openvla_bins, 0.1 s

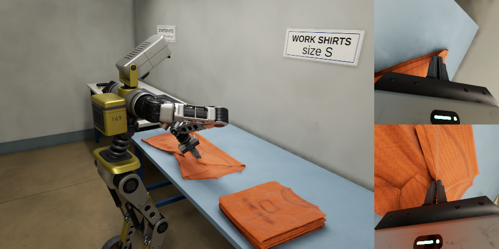R 64 181 1524, 57 76 33, 82 -56 -14, 4. L -76 26 1960, 65 48 59, 57 -82 5, 2. Base. Camera 724, 2 -94 -34

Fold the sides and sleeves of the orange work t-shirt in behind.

128 128 128 127 127 127 102 128 128 128 128 128 128 89 128 128 128
